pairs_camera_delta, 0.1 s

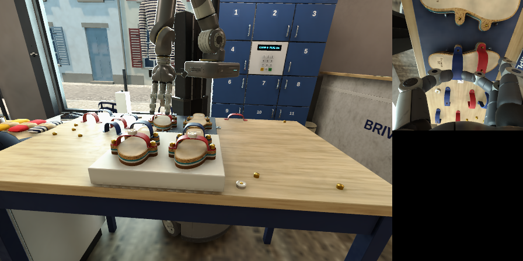R -141 -117 823, -3 93 37, -6 36 -93, 16, tips 0 -22 158, 30 99 175, 0 18 159, -30 105 172. Base. Camera 284, 3 -93 -36

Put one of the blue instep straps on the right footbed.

position x=+0 y=+5 z=+2 rotation rx=-0.1 ry=-0.1 rz=+0.1 grip=-15 thumb thumb_x=+0 thumb_y=+5 thumb_z=-2 index index_x=+0 index_y=+0 index_z=+0 middle middle_x=+0 middle_y=-6 middle_z=-3 ring ring_x=+0 ring_y=+3 ring_z=-2 | base forward=+0 left=+0 turn_left=+0.0
